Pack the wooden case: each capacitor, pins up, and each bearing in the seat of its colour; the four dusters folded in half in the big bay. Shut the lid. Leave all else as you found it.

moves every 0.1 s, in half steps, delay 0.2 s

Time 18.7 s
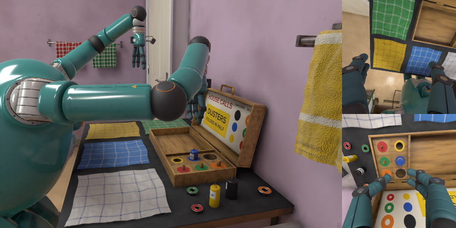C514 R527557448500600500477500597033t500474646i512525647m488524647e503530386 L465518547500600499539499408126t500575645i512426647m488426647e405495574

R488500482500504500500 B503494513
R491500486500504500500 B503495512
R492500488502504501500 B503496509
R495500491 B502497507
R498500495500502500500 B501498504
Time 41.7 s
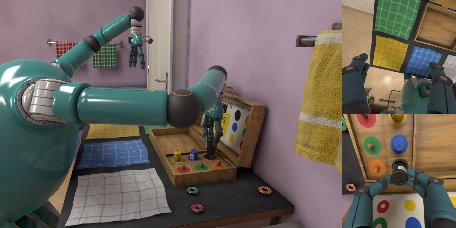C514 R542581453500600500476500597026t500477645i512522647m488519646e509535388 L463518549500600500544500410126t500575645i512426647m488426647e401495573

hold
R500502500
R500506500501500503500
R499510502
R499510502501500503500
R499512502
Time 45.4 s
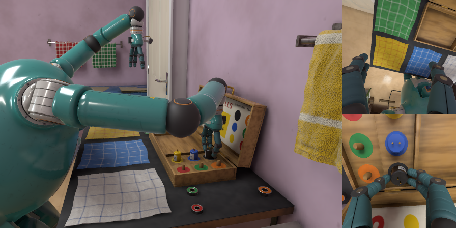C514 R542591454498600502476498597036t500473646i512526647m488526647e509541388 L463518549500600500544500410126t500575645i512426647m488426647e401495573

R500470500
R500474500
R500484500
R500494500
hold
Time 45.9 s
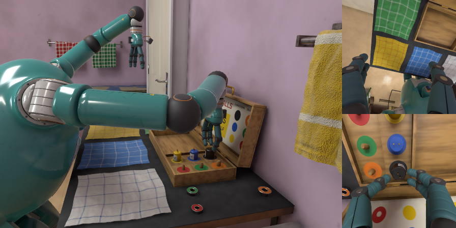C514 R542584454498600502476498597036t500473646i512526647m488526647e509538388 L463518549500600500544500410126t500575645i512426647m488426647e401495573

hold
R500490496t500492500i500508500m500508500
R501480487
R504472476m500507500
R507474464
R512486453
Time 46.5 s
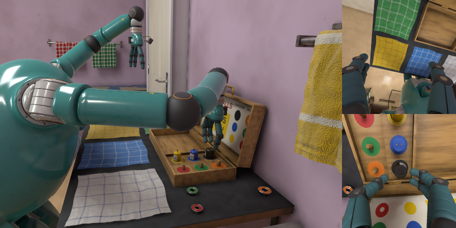C514 R542580451498600501476498597050t500466645i512533647m488533647e509536386 L463518549500600500544499410126t500575645i512426647m488426647e401495573

R513500445
R515504441e489490456
R515502441498500499500
R513504440
R513506440
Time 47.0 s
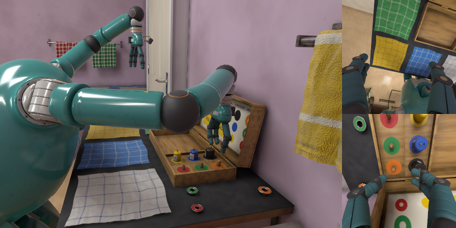C514 R546579437499600501476499597052t500465645i512534647m488534647e506533375 L463518549500600500544499410126t500575645i512426647m488426647e401494573

R515504441
R517504442
R514504443499500497500
R514504443
R515504441
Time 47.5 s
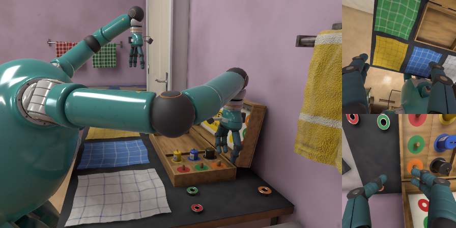C514 R550580421499600501476499597052t500465645i512534647m488534647e502532364 L463518549500600500544499410126t500575645i512426647m488426647e401494573

R517504446
R523508453
R530512465
R537516479
R544520493
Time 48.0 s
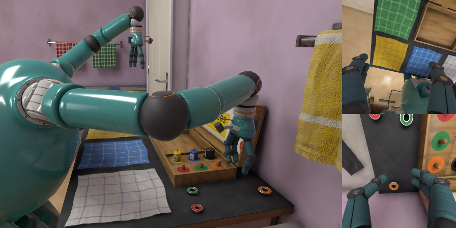C514 R556582407499600501476499597052t500465645i512534647m488534647e499532359 L463518549500600500544499410126t500575645i512426647m488426647e401494573

R552522501
R555524504
R556524507499500497500
R552526505
R541526505
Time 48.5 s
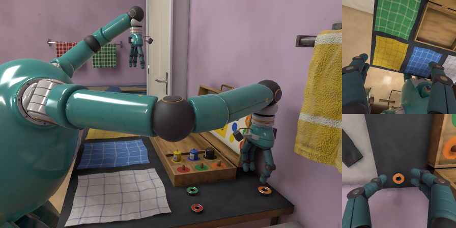C514 R569588407499600500476499597052t500465645i512534647m488534647e505536371 L463518549500600500544500410126t500575645i512426647m488426647e401494573

R529528504
R515524500
R507520499
hold
R500504500
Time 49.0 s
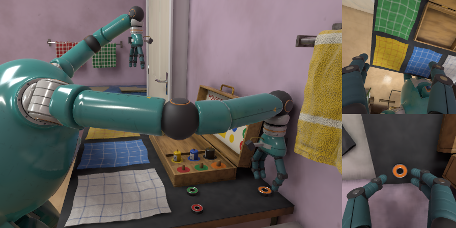C514 R576595407500600500476500597052t500465645i512534647m488534647e507539379 L463518549500600500544500410126t500575645i512426647m488426647e401494573

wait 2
R500502500
R500508500
R499514502
R499518502e500500500
R499518502
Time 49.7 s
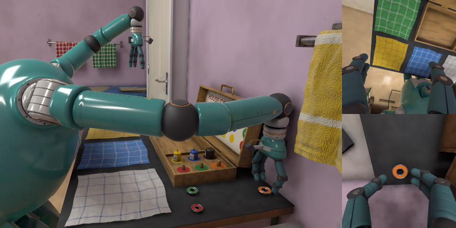C514 R576597407500600500476500597052t500465645i512534647m488534647e507540379 L463518549500600500544500410126t500575645i512426647m488426647e401494573

R500516500
R497518501
R499514502
R500510500
R500508500
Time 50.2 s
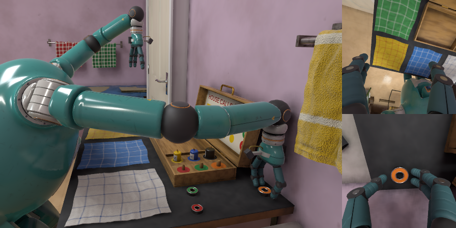C514 R576601408500600500476500597052t500465645i512534647m488534647e507541379 L463518549500600500544500410126t500575645i512426647m488426647e401494573

hold
Ri500501500
hold
hold
Rt500505500i500495500m500495500
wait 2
Rt500505500i500495500m500495500
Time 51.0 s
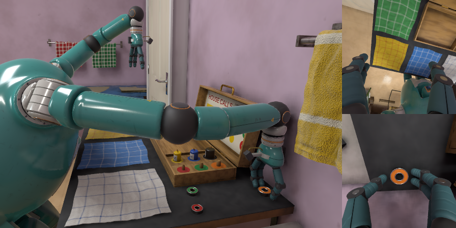C514 R576602408500600500476500597050t500465646i512533647m488533647e507541379 L463518549500600500544499410126t500575645i512426647m488426647e401494573

Rt500505500i500495500m500495500
Rt500505500i500495500m500495500
Rt500506500i500495500m500495500
Ri500495500m500495500
Rt500506500i500495500m500495500
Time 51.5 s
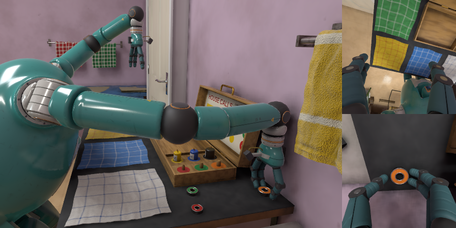C514 R576602408500600500476500597043t500468646i512529647m488526647e507541379 L463518549500600500544499410126t500575645i512426647m488426647e401494573

Rt500506499i500495500m500495500
Rt500507499i500494500m500495500
Rm500495500
Rt500501500i500494500m500499500
Ri500494500
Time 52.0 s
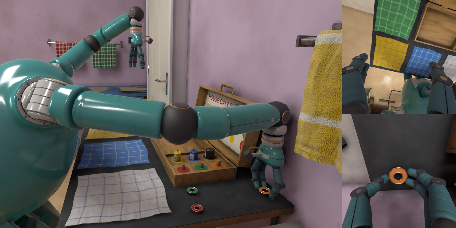C514 R576602408500600500476500597034t500471646i512525647m488520647e507541379 L463518549500600500544499410126t500575645i512426647m488426647e401494573

Ri500497500
Rt500506499i500497499m500495499
Rt500510498i500494498m500492498
Rt500513496i500491497m500490497
hold
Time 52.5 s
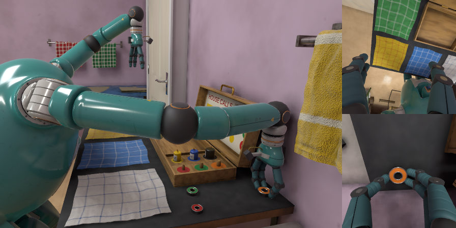C514 R576602408500600500476500597032t500472646i512523647m488518647e507541379 L463518549500600500544499410126t500575645i512426647m488426647e401494573

Rt500512497i500491498
hold
Ri500491498
hold
R498504499
R498496499
R498490499
R500484500t500510498i500492498m500493498
R500484500t500508498i500493498m500494498
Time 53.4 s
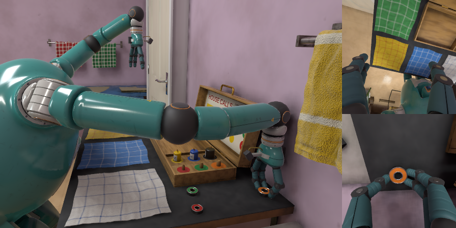C514 R576601408500600500476500597030t500473645i512523647m488518647e507541379 L463518549500600500544500410126t500575645i512426647m488426647e401494573

R500486500
hold
R502496501
Rt500510497m500493498
Rt500511497i500492498
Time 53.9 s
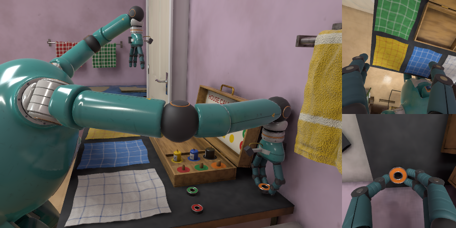C514 R576598408500600500476500597030t500473646i512523647m488518647e507540379 L463518549500600500544500410126t500575645i512426647m488426647e401494573

Rt500512496i500491497m500492497
R496496500
R490488498t500511497
R484476497
R475466498
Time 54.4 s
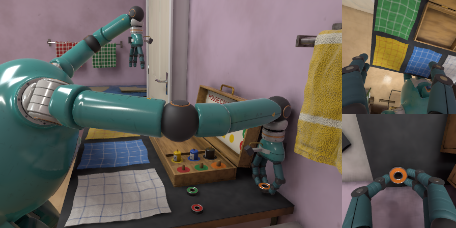C514 R575597408500600500476500597030t500473645i512523647m488518647e507539377 L463518549500600500544500410126t500575645i512426647m488426647e401494573

R468464499
R461468498499496502500
R458474501499490502500
R455480504500488500500
R451484507502486501500
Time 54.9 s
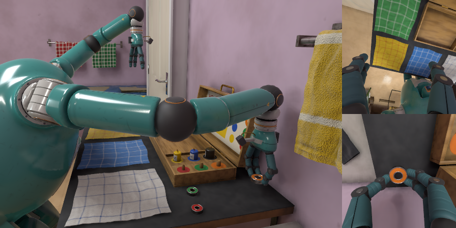C514 R567589407500600500474501597030t500473645i512523646m488518646e503536368 L463518549500600500544499410126t500575645i512426647m488426647e401494573

R449486506502484501500
R451488511499484502500
R456490516499484502500
R465492524502482501500
R473496532502478501500e503494503
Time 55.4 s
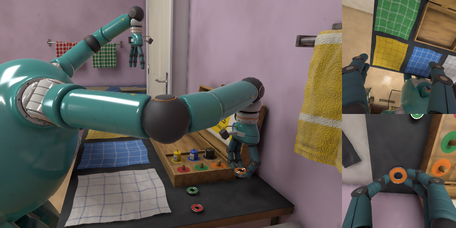C514 R554585410500600499461501592030t500473645i512523646m488518646e499533359 L463518549500600500544499410126t500575645i512426647m488426647e401494573

R479500537499476502500
R487500545500474500500
R491502551500474500500
R492504553500474500500
R492504553500474500500
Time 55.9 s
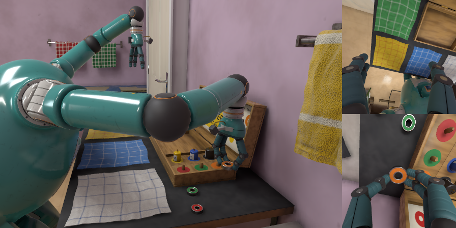C514 R548584420500600500442500581030t500473645i512523646m488518646e502534363 L463518549500600500544499410126t500575645i512426647m488426647e401495573

R493502551500474500500
R494504548500478500500
R498508540500486500500
R500510530500494500500
R499510522
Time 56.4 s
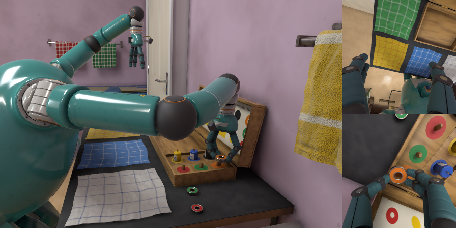C514 R546586433500600500425500566030t500473645i512523646m488518646e506537373 L463518549500600500544500410126t500575645i512426647m488426647e401495573

R500506511
R500502504
hold
hold
hold
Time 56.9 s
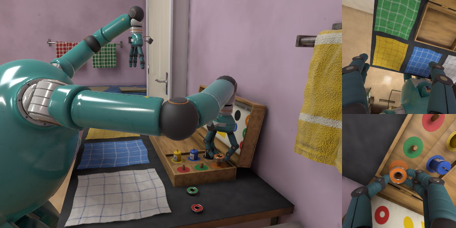C514 R546587438500600500424500565030t500473645i512523646m488518646e506538376 L463518549500600500544500410126t500575645i512426647m488426647e401495573

R501502498
R501504498
R500506500
R498508499
R498508499
R500508500
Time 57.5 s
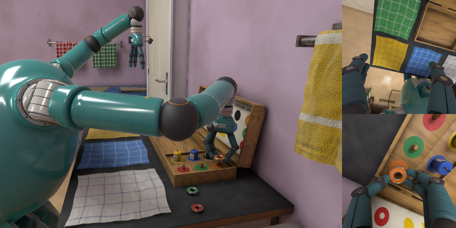C514 R546589437500600500424500565030t500473645i512523646m488518646e506538375 L463518549500600500544500410126t500575645i512426647m488426647e401495573

R500508500
R500510500
R500510500
R500508500
R500508500
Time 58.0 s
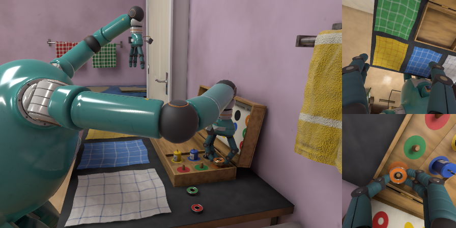C514 R546591437500600500424500565030t500473645i512523646m488518646e506539375 L463518549500600500544500410126t500575645i512426647m488426647e401495573

R500508500
hold
R500502500
hold
hold
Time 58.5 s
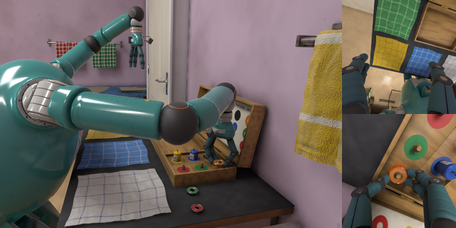C514 R546593437500600500424500565030t500473645i512523646m488518646e506540375 L463518549500600500544500410126t500575645i512426647m488426647e401495573

hold
Rt500506499i500495499m500496499
Rt500499500i500499500m500499500
Rt500499500i500502500m500502500
Rt500498500i500503500m500503500
Rt500497500i500504500m500504500
Rt500495500i500505500m500509500
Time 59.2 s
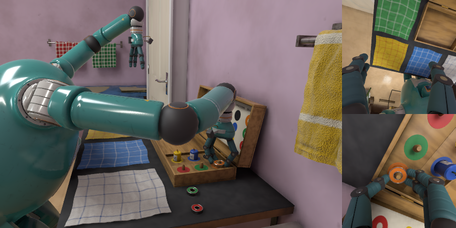C514 R546593437500600500424500565034t500471646i512524647m488519647e506540375 L463518549500600500544500410126t500575645i512426647m488426647e401495573

Rt500497500m500509500
Rt500501500
Rt500502500m500504500
hold
hold
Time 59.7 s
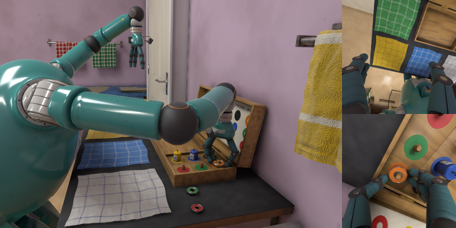C514 R546593437500600500424500565044t500469646i512530647m488529647e506540375 L463518549500600500544500410126t500575645i512426647m488426647e401495573

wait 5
R500490500t500499500i500501500m500501500
R500478500
R497466497500498500500
R491462490e498476490
R484470476500492500500
R478484464500488500500
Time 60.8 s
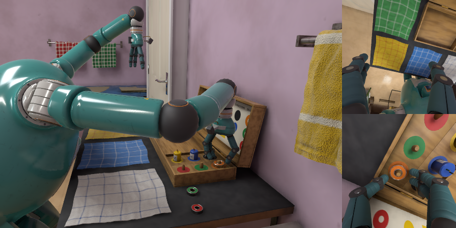C514 R546587437500600500424500564045t500468646i512530647m488531647e506537374 L463518549500600500544500410126t500575645i512426647m488426647e401495573

R475492458500486500500
R473492458500484500500
R471496457500482500500
R472498459500480500500
R473502466499478502500
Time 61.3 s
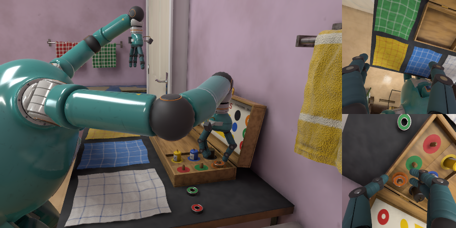C514 R540583427500600500416500555045t500468646i512530647m488531647e501533362 L463518549500600500544499410126t500575645i512426647m488426647e401495573

R474504469499474502500
R473506471500472500500
R473506471500470500500
R474504474500472500500
R474504474500472500500
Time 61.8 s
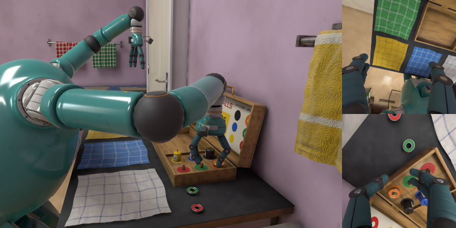C514 R532584418500600500406500533045t500468646i512530647m488531647e495530352 L463518549500600499544499410126t500575645i512426647m488426647e401495573

R475506472500472500500
R475508472500472500500
R474510474500472500500
R477514477501474503500
R484520486501484503500
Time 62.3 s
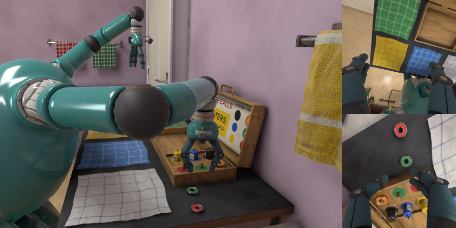C514 R525586410501600500400501507045t500468646i512530647m488531647e488525344 L463518549500600500544499410126t500575645i512426647m488426647e401495573

R490528493500496500500
R495526498
R496518498
R498510499
hold
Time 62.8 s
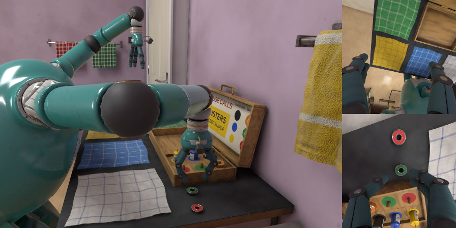C514 R522592407500600500400500497045t500468646i512530647m488531647e486525342 L463518549500600500544500410126t500575645i512426647m488426647e401495573

hold
R500504500
R500508500
R499514502
R499518502
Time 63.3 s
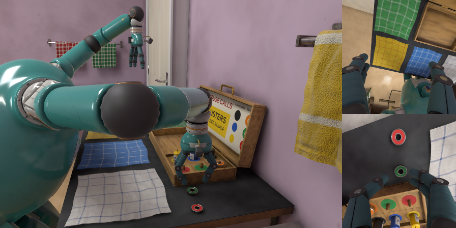C514 R521593407500600500400500498045t500468646i512530647m488531647e486525342 L463518549500600500544500410126t500575645i512426647m488426647e401495573

R497520501
R498520499
R498520499
R500518500
R499516502
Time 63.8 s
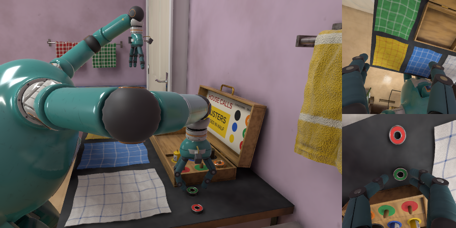C514 R521599407500600500400500498045t500468646i512530647m488531647e486527343 L463518549500600500544500410126t500575645i512426647m488426647e401495573

R500514500
R498512499
R498508499
Ri500501500
Rm500501500
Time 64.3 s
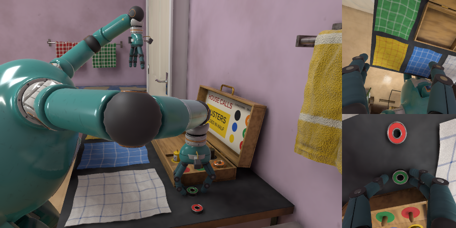C514 R521601407500600500400500498045t500468646i512530646m488530646e487528343 L463518549500600500544499410126t500575645i512426647m488426647e401495573

hold
hold
Rt500505500i500496500m500495500
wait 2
Rt500506499i500495500m500495500
Rm500495500
Rt500506500m500495500
Rt500504500i500495500m500495500
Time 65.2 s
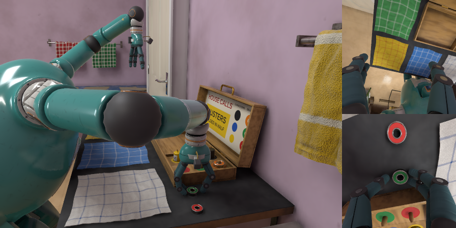C514 R521601407500600500400500498037t500473646i512528646m488525646e487528343 L463518549500600500544499410126t500575645i512426647m488426647e401495573

Rt500504500m500495500
Rt500505500i500495500m500499500
Rt500501500i500495500
Rt500499500i500495500m500499500
R500506500t500503499i500498499m500497499
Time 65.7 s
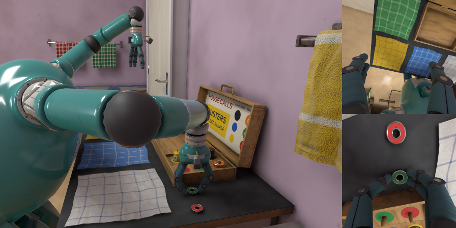C514 R521601407500600500400500497029t500477646i512523647m488524647e487528343 L463518549500600500544499410126t500575645i512426647m488426647e401495573

Rt500508498i500496499m500494499
Rt500512496i500493498m500491498
Rt500512496
Ri500492498m500490498
Rm500490497
hold
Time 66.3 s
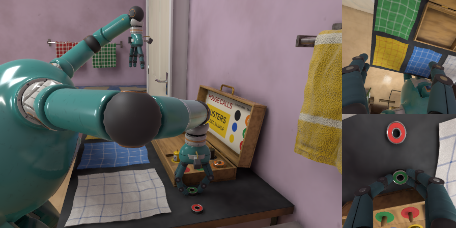C514 R521601407500600500400500497026t500479645i512522646m488523647e487529343 L463518549500600500544499410126t500575645i512426647m488426647e401495573

hold
R500496500
R500486500
R502468501e497482501
R502456501e495476498
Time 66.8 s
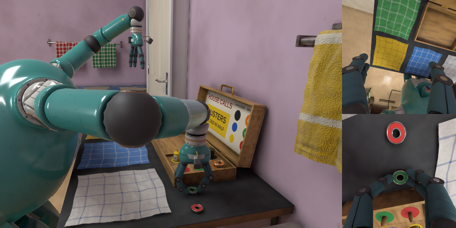C514 R521600408500600500400500498026t500479645i512522646m488522646e487528343 L463518549500600500544500410126t500575645i512426647m488426647e401495573

R502452501
R501456503
R504460506
R504466511500502500500
R508476521500514500500
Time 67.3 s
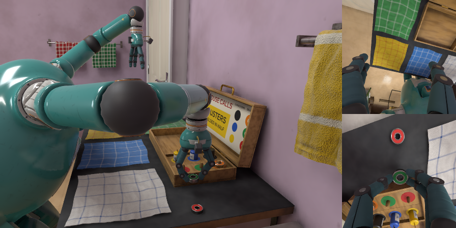C514 R521589408500600500400500498026t500479645i512522646m488522646e486524343 L463518549500600500544500410126t500575645i512426647m488426647e401495573

R512486527500524500500
R514494532500528500500
R513498534499528502500
R513500536499528502500
R513502536500530500500
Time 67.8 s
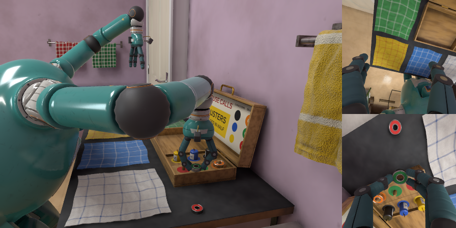C514 R524585416500600500402500518026t500479645i512522646m488522646e492528349 L463518549500600500544500410126t500575645i512426647m488426647e401495573

R514500537501530498500
R514500537500528500500
R514500537500528500500
R514502537500526500500
R512506532500518500500
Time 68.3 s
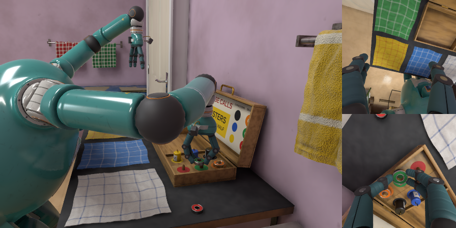C514 R528585426500600500410500544026t500479645i512522646m488522646e498533358 L463518549500600500544500410126t500575645i512426647m488426647e401495573

R509510524500510500500
R505510518
R503508512
R504504506
hold
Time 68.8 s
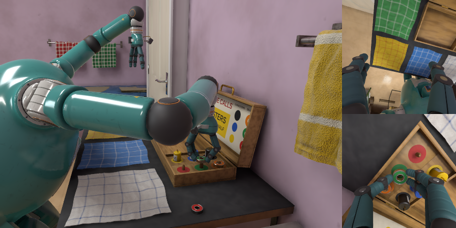C514 R530587432500600500415500552026t500479645i512522646m488522646e502536364 L463518549500600500544500410126t500575645i512426647m488426647e401495573

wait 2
R500502500
R500504500
R500506500
R501508498
R501510498
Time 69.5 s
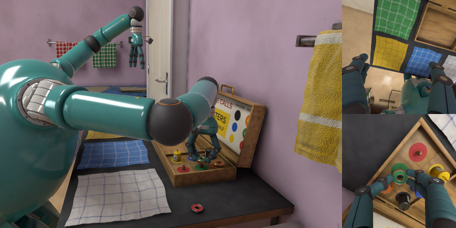C514 R531588432500600500415500552026t500479645i512522646m488522646e502536364 L463518549500600500544500410126t500575645i512426647m488426647e401495573

R500510500
R500510500
R500510500
R500508500
R500508500
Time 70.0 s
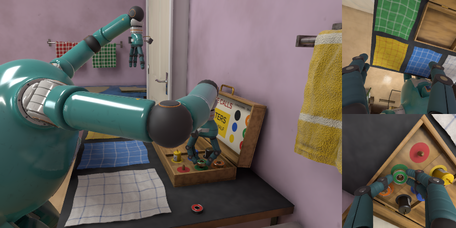C514 R531591432500600500415500552026t500479645i512522646m488522646e502537364 L463518549500600500544500410126t500575645i512426647m488426647e401495573

R500508500
R500508500
Re500494500
R500502500
R500500500
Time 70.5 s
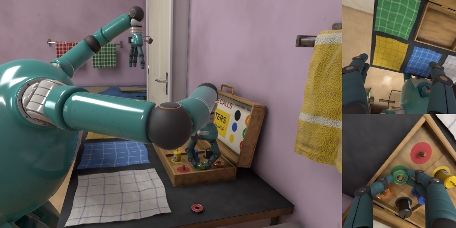C514 R531593432500600500415500552026t500479645i512522646m488522646e502538364 L463518549500600500544500410126t500575645i512426647m488426647e401495573

Rt500509497i500491497
hold
hold
Rt500505499i500496499m500496499
Rt500501500i500501500m500501500
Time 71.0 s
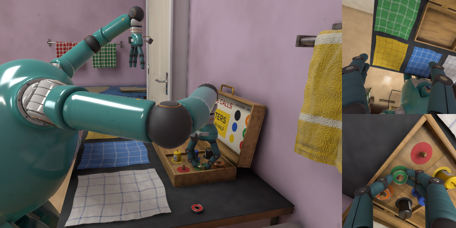C514 R531593432500600500415500552026t500479645i512522646m488522646e502537364 L463518549500600500544500410126t500575645i512426647m488426647e401495573

Rt500499500i500502500m500502500
Rt500498499i500503500m500503500
Rt500496500i500504500m500503500
Rt500494500i500504500m500504500
Rm500502500
